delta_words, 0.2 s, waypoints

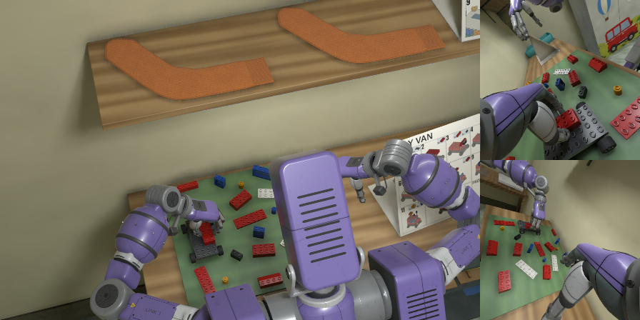R 271 1369 906, 0 100 0, -88 0 48, 96, tips 15 -12 123, 21 106 124, 4 106 125, -13 107 122. L -91 1519 868, -1 100 0, -96 -1 -29, 27, tips 15 -25 124, 24 -67 125, 7 -67 125, -11 -43 56. Base. Camera 2361, 0 81 59, 100 0 0

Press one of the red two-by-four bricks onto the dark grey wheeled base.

R right 0 L down 1 tipaway 0 open 2t500500500i500498500m501498500r500500500
